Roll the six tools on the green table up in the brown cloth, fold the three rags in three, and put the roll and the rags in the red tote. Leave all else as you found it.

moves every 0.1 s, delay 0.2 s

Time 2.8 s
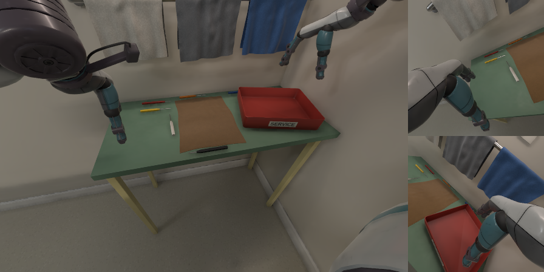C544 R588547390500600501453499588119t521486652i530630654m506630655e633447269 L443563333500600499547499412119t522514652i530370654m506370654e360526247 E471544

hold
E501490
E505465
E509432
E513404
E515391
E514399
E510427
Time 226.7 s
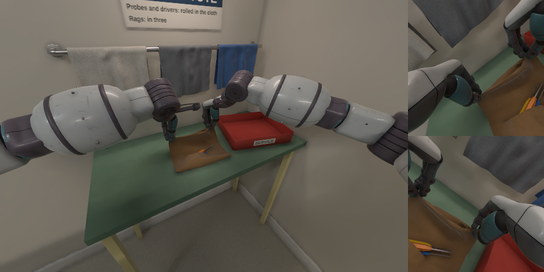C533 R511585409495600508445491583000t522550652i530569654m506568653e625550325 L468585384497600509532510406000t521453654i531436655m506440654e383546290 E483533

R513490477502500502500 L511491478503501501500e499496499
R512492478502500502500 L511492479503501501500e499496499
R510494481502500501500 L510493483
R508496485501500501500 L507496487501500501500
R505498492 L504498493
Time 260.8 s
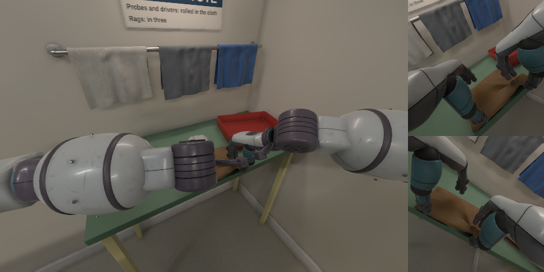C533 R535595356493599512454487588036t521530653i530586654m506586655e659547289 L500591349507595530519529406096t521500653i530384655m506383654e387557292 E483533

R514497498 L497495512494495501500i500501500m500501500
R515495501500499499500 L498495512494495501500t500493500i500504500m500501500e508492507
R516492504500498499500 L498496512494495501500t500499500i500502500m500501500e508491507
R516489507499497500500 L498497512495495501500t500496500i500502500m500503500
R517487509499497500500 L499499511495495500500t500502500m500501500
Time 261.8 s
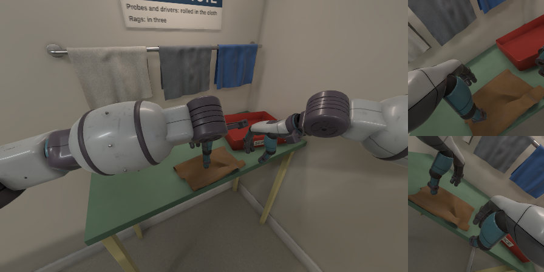C533 R552586360494599510448489584036t521530653i530586654m506586655e667541274 L499588361502599510537509407087t521496653i530388655m506388654e398553299 E483533

R518485511499496499500 L502504510497495500500e511498506
R517485511499497499500 L501503510497494500500e510492506
R517486510499497499500 L501503509496494500500e510488506
R515488509499497500500 L502502508497495500500e509487506
R513489509499497500500 L502502507498496501500e507487505
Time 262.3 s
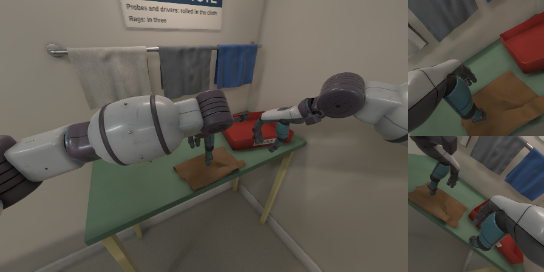C533 R561578366495600507442491581036t521530653i530586654m506586655e669539271 L500591365501600503546502411087t521496653i530388655m506388654e403550303 E483533

R510492506 L501502506498498501500e504487503
R506494504500499499500 L500500504499499500500e503487502
R503498501 L500500502499499500500e501493501
L500500500
hold
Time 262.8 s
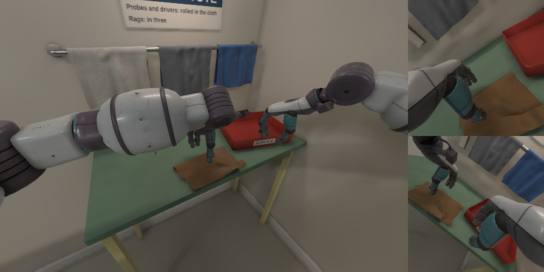C533 R565574368495600506439492579036t521530653i530586654m506586655e669538270 L500591368500600500550500413087t521496653i530388655m506388654e406544304 E483533

hold
L500501500
L500504500
L500507501
L500510501
L500512501
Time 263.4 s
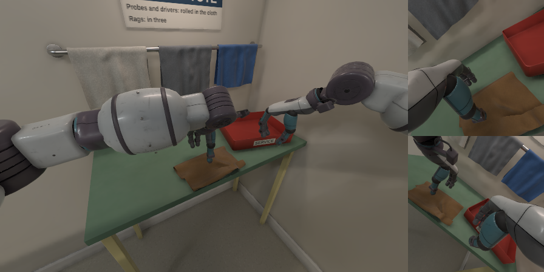C533 R565575368495600506439492579036t521530653i530586654m506586655e669538270 L500592368500600500550500413087t521496653i530388655m506388654e406545304 E483533

L500514501
L500514501
L500513501e501504500
L500510501
L500508501t500499500i500501500m500502500
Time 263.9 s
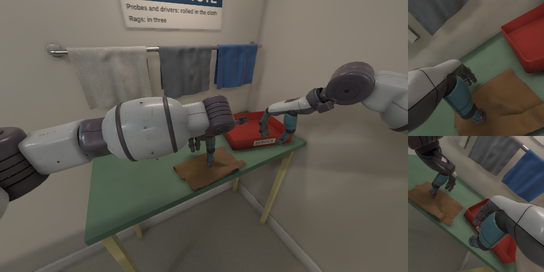C533 R565575368495600506439492579036t521530653i530586654m506586655e669538270 L500599368500600500550500413087t521496653i530388655m506388654e406549304 E483533

L500506500t500498500m500501500
L500504500t500494500i500503500m500502500
L500503500t500498500m500503500
Lt500499500i500501500m500501500
Lt500495500i500504500m500503500
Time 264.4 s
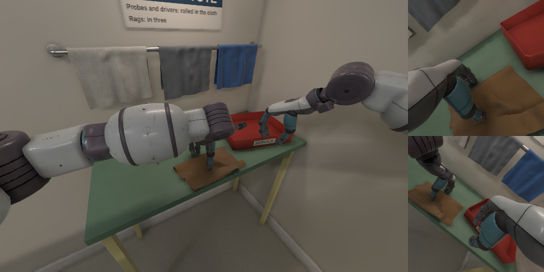C533 R565575368495600506439492579036t521530653i530586654m506586655e669538270 L500602369500600500550500413081t521492653i529390655m506390654e406550304 E483533

Lt500498500i500503500m500503500
Li500501500m500501500
Lt500496500i500503500m500502500
Lt500498500m500503500
Li500501500m500501500
Lt500494500i500504500m500503500
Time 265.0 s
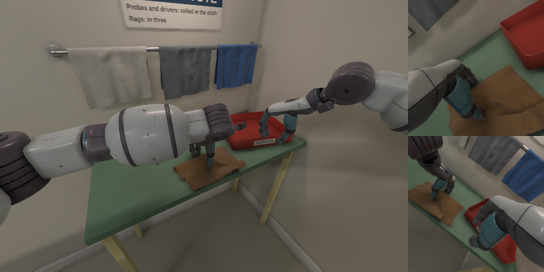C533 R565575368495600506439492579036t521530653i530586654m506586655e669538270 L500602369500600500550500413073t522488653i529395655m506394654e406550304 E483533

Lt500498500i500503500
Li500501500m500501500
Lt500496500i500503500m500503500
Lt500490499i500506499m500504499
Lt500488499i500508499m500505499
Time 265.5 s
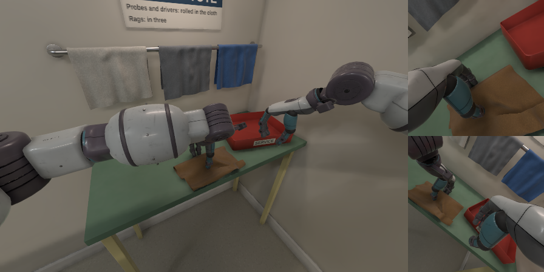C533 R565575368495600506439492579036t521530653i530586654m506586655e669538270 L500602369500600500550500413065t522484653i529399655m506397654e406550304 E483533

Lt500489499i500508500m500505500
Lt501491499i500507500m500505500
Lt500494499i500506500m500505500
Lt500495500i500505500m500505500
Lt500498500
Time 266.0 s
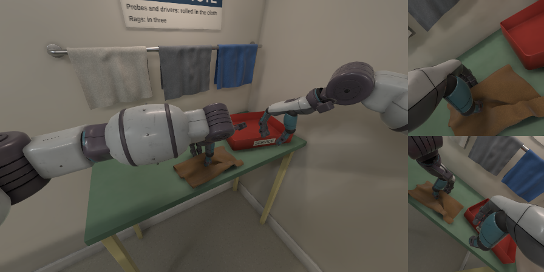C533 R565575368495600506439492579036t521530653i530586654m506586655e669538270 L500602369500600500550500413043t522471652i529409654m506406654e406550304 E483533

Lt500497500i500504499m500503500
Lt501493499i500507499m500505500
Lt501492499
Lt501492498i500506499m500504499
Lt500493499i500506499m500504499
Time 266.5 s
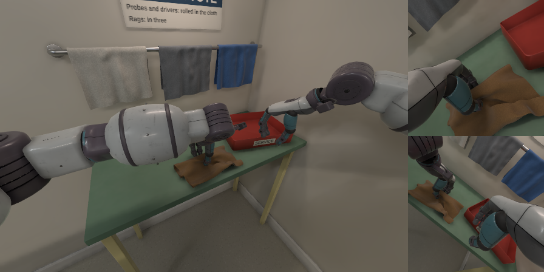C533 R565575368495600506439492579036t521530653i530586654m506586655e669538270 L500602369500600500550500413033t522467652i529414654m506412654e406550304 E483533

hold
hold
Lt500494499i500505499m500503500
Lt500494499i500505499m500503500
hold
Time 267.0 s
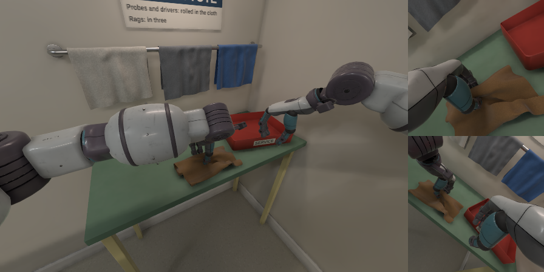C533 R565575368495600506439492579036t521530653i530586654m506586655e669538270 L500602369500600500550500413027t522463652i529417653m506415653e406550304 E483533

Lt500493499i500505500m500503500
R500500501
Lt501493498i500505499m500503499
Li500506499m500503500
Lm500503500
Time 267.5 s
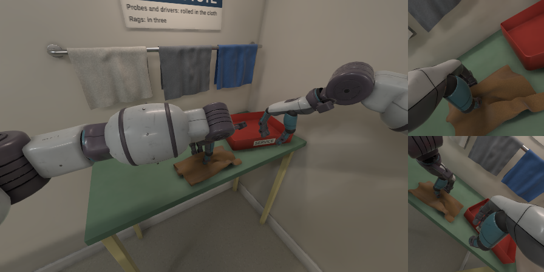C533 R565575369495600506439492579036t521530653i530586654m506586655e669538270 L500602369500600500550500413024t521462652i529419654m506417653e406550304 E483533

R500500500 Lt501493499
hold
Lt501492499i500506499m500503500
hold
Lt501492498i500507498m500504499
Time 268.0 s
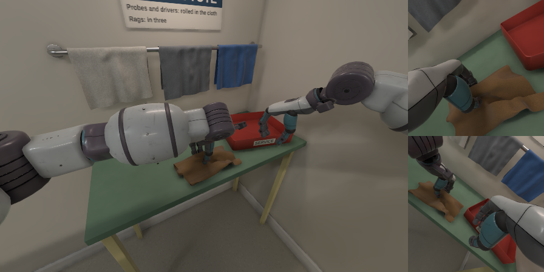C533 R565574369495600507439492579036t521530653i530586654m506586655e669538270 L500601369500600500550500413023t522462652i529419654m506418654e406550304 E483533

Lt501491498
Li500507498m500504499
hold
hold
hold
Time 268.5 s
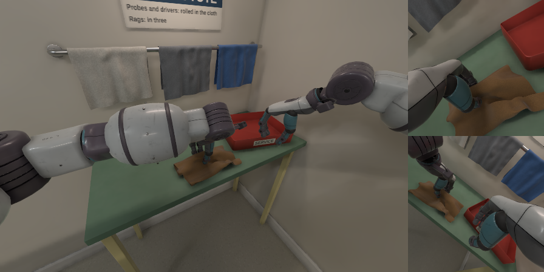C533 R565574369495600507439492579036t521530653i530586654m506586655e669538270 L500601369500600500550500413022t521462653i530420654m506418654e406550304 E483533

hold
hold
hold
hold
hold
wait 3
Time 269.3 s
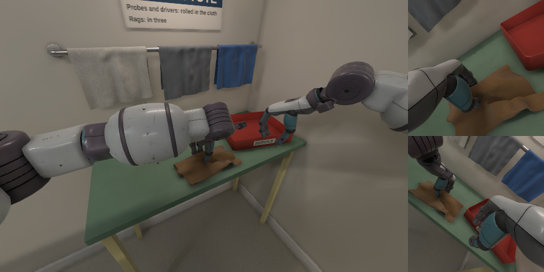C533 R565574369495600507439492579036t521530653i530586654m506586655e669538270 L500601369500600500550500413022t522462653i530420654m506418654e406550304 E483533

hold
hold
hold
hold
hold
hold
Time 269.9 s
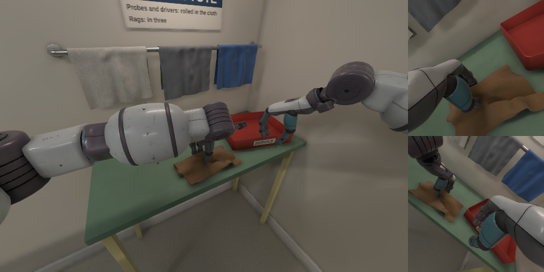C533 R565574369495600507439492579036t521530653i530586654m506586655e669538270 L500601369500600500550500413022t522462653i530420654m506419654e406550304 E483533

hold
hold
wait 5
L500502500
L500501500
L500499501
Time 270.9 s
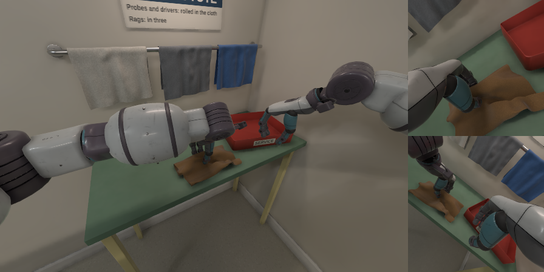C533 R565574369495600507439492579036t521530653i530586654m506586655e669538270 L500601369500600500550500413022t522462653i530420654m506419654e406550304 E483533

L500496501
L500494500m500504499
L500492500
L499492501
L499491502i500507499
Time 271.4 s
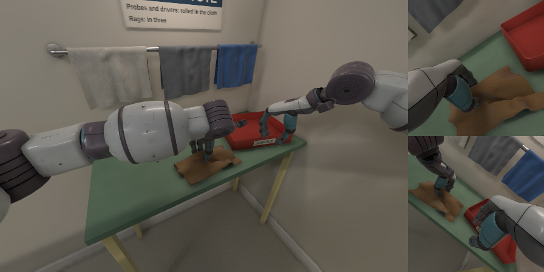C533 R565574368495600506439492579036t521530653i530586654m506586655e669538270 L500599369500600500550500413021t522462653i530421654m506419654e406549304 E483533

L499491502
L499490502t501490498m500504499e499492500
L499490502i500507498e499491500
L499489502t501489497m500504499
L499490501i500507498m500505499
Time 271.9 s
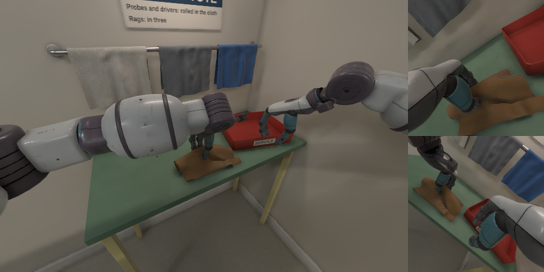C533 R565575369495600506439492579036t521530653i530586654m506586655e669538270 L500595370500600500550500413021t522462653i530421655m506420654e406546304 E483533

L499491502
L499492502
L499494501
L500496500
hold
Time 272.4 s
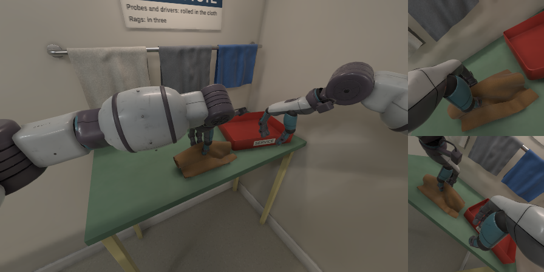C533 R565575369495600506439492579036t521530653i530586654m506586655e669538270 L499590371500600500550500413021t522462653i530422654m506420655e406544304 E483533

hold
hold
hold
hold
hold
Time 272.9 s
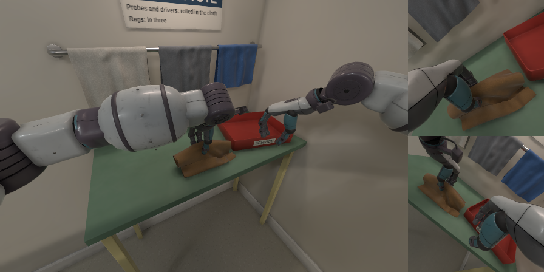C533 R565575369495600506439492579036t521530653i530586654m506586655e669538270 L499590370500600500550500413021t522462653i530422654m506420655e406544304 E483533

hold
hold
hold
hold
hold
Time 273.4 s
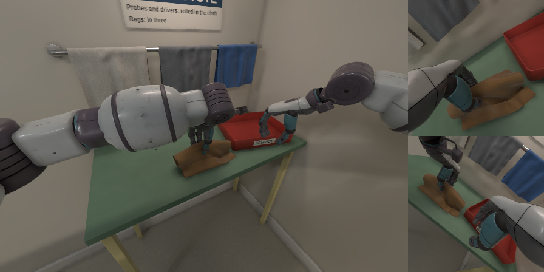C533 R565575369495600506439492579036t521530653i530586654m506586655e669538270 L499590370500600500550500413021t522462653i530422654m506420655e406544304 E483533

hold
hold
hold
hold
hold
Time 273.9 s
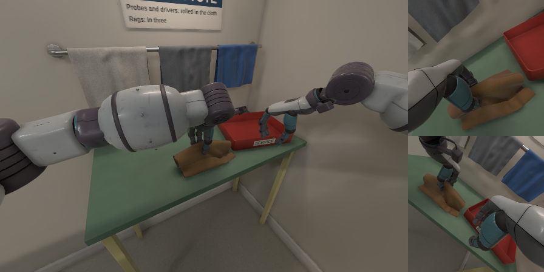C533 R565575369495600506439492579036t521530653i530586654m506586655e669538270 L499590370500600500550500413020t522462653i530422654m506420655e406544304 E483533

hold
hold
hold
hold
hold
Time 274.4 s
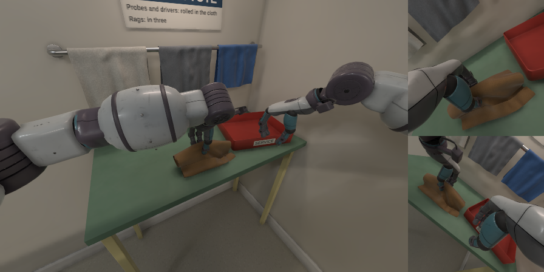C533 R565575369495600506439492579036t521530653i530586654m506586655e669538270 L499590370500600500550500413020t522462653i530422654m506420655e406544304 E483533

hold
hold
hold
hold
hold
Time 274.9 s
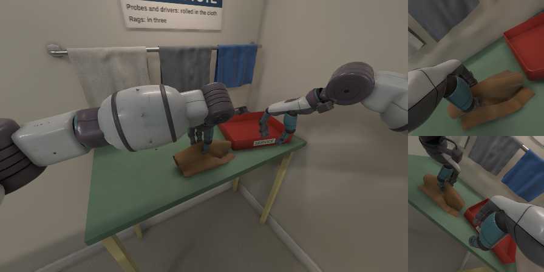C533 R565575369495600506439492579036t521530653i530586654m506586655e669538270 L499590370500600500550500413020t522462653i530422654m506420655e406544304 E483533

hold
hold
hold
hold
hold
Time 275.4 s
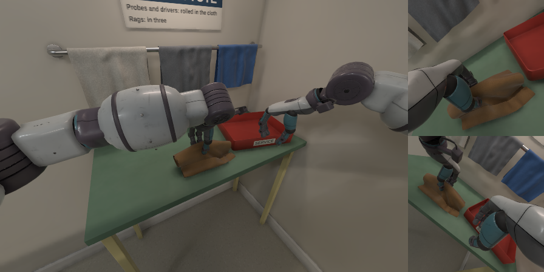C533 R565575369495600506439492579036t521530653i530586654m506586655e669538270 L499590370500600500550500413020t522462653i530422654m506420655e406544304 E483533

hold
hold
hold
hold
hold
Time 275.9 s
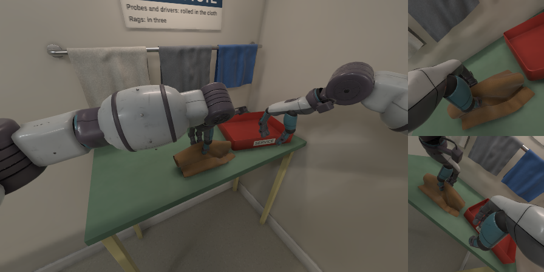C533 R565575369495600506439492579036t521530653i530586654m506586655e669538270 L499590370500600500550500413020t522462653i530422654m506420655e406544304 E483533

hold
hold
hold
hold
hold
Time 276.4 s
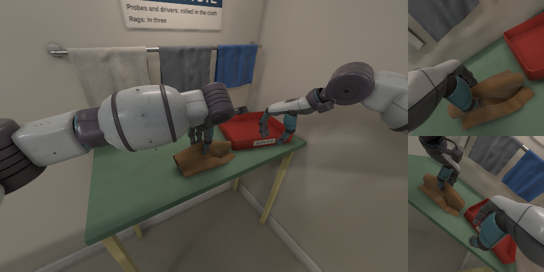C533 R565575369495600506439492579036t521530653i530586654m506586655e669538270 L499590370500600500550500413020t522462653i530422654m506420655e406544304 E483533

hold
hold
hold
hold
hold
hold
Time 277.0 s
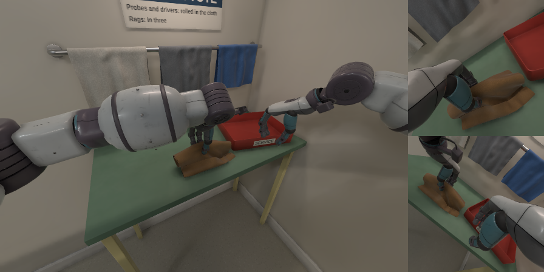C533 R565575369495600506439492579036t521530653i530586654m506586655e669538270 L499590370500600500550500413020t522462653i530422654m506420655e406544304 E483533

hold
hold
hold
hold
hold
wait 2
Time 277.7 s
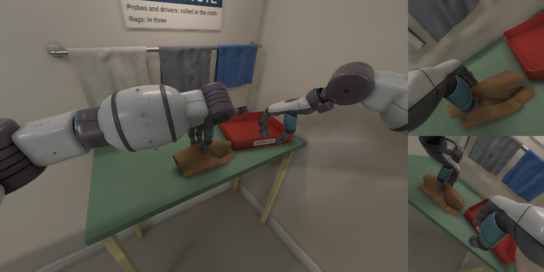C533 R565575369495600506439492579036t521530653i530586654m506586655e669538270 L499590370500600500550500413020t522462653i530422654m506420655e406544304 E483533

hold
hold
hold
hold
hold
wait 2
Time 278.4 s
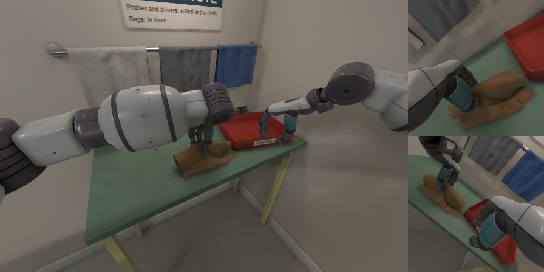C533 R565575369495600506439492579036t521530653i530586654m506586655e669538270 L499590370500600500550500413020t522462653i530422654m506420655e406544304 E483533

L499498501
L499496502
L498492503
L498490503
L498487504e499490500
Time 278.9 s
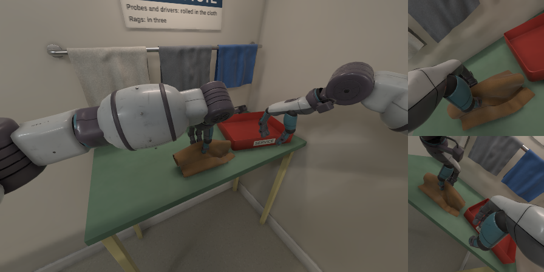C533 R565575369495600506439492579036t521530653i530586654m506586655e669538270 L499589371500600500550500413020t522462653i530422654m506420655e406543304 E483533

L498486505e497480499
L497485506e498473499
L496485507e497479498
L495487508e499488499
L494488509e499492499
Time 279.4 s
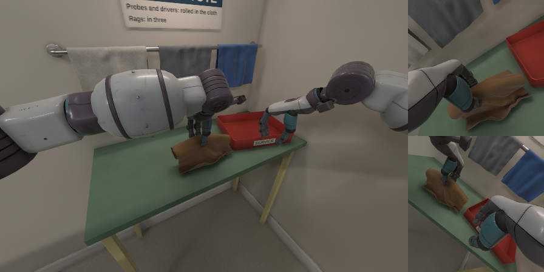C533 R565574368495600506439492579036t521530653i530586654m506586655e669538270 L497581374500600500550500413020t522462653i530422654m506420655e406534304 E483533

L494489511e499493499
L494489512
L494490512
L494490511
L495491510
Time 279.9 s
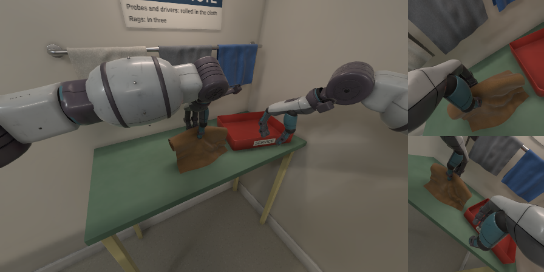C533 R565575368495600506439492579036t521530653i530586654m506586655e669538270 L494577379500600500550500413020t522462653i530422654m506420655e405531304 E483533

L495492509501500500500
L496494506
L497496504
L499498502
hold
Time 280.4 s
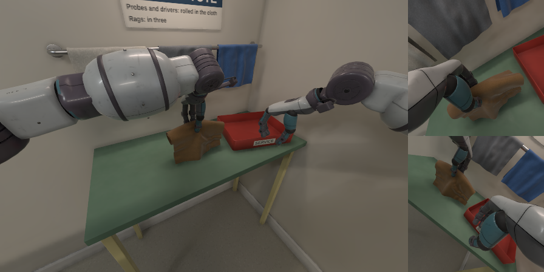C533 R565575368495600506439492579036t521530653i530586654m506586655e669538270 L492573384500600500550500413020t522462653i530422654m506420655e405529304 E483533

hold
hold
hold
hold
hold
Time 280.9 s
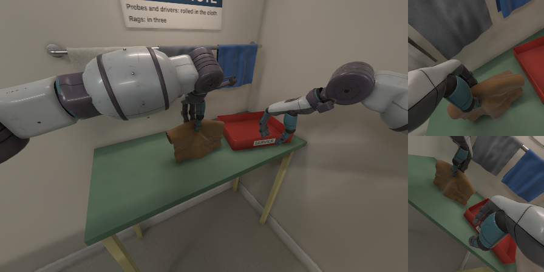C533 R565575368495600506439492579036t521530653i530586654m506586655e669538270 L492572384500600500550500413020t522462653i530422654m506420655e405529304 E483533

hold
hold
hold
hold
hold
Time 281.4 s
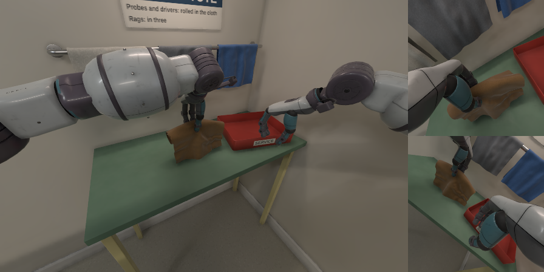C533 R565575368495600506439492579036t521530653i530586654m506586655e669538270 L492572384500600500550500413020t522462653i530422654m506420655e405529304 E483533

hold
hold
hold
hold
hold
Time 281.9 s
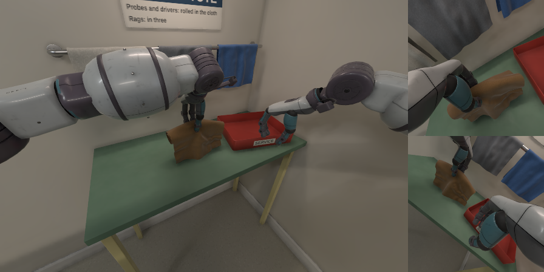C533 R565575368495600506439492579036t521530653i530586654m506586655e669538270 L492572384500600500550500413020t522462653i530422654m506420655e405529304 E483533

hold
hold
hold
hold
hold
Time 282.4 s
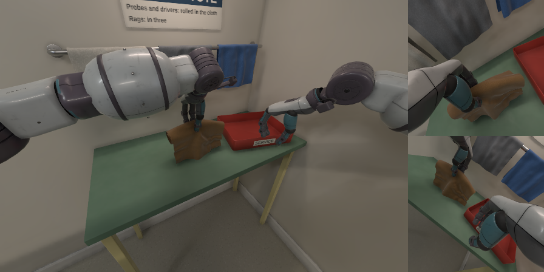C533 R565575368495600506439492579036t521530653i530586654m506586655e669538270 L492572384500600500550500413020t522462653i530422654m506420655e405529304 E483533

hold
hold
hold
L499499502
L498499503
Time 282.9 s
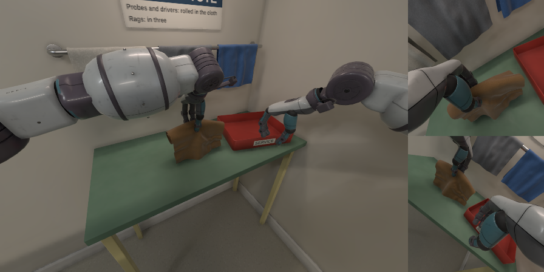C533 R565575368495600506439492579036t521530653i530586654m506586655e669538270 L492572384500600500550500413020t522462653i530422654m506420655e405529304 E483533

L497500506
L496500508
L495500509
L495500509e500498500
L496502506e500499500
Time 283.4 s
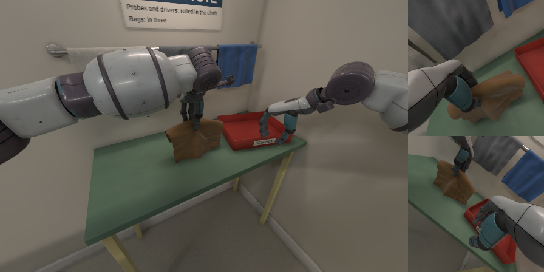C533 R565575368495600506439492579036t521530653i530586654m506586655e669538270 L490572387500600500550500413020t522462653i530422654m506420655e406530304 E483533

L499503502499501499500e500499500
L503505496
L505507491499501499500
L506509487498501499500
L506508487498501499500
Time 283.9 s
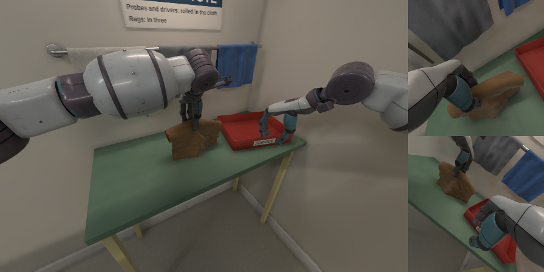C533 R565575368495600506439492579036t521530653i530586654m506586655e669538270 L491575387501600499549499413020t522462653i530422654m506420655e405530304 E483533

L507509487498501499500
L507509487497501499500
L507510488497501498500
L507509489497501498500
L506510489496501498500
